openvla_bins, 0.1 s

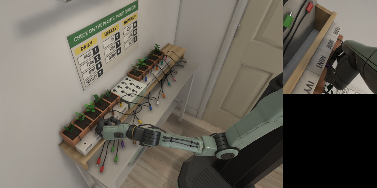R -185 128 889, -54 -49 69, -84 35 -41, 0, tips 21 42 128, 26 67 131, 8 54 75, -14 52 67. Base. Camera 884, 0 -70 -72

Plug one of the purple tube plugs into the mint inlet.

128 126 126 128 128 128 0 128 128 128 128 128 128 128 128 128 128 128 128 128 128 128
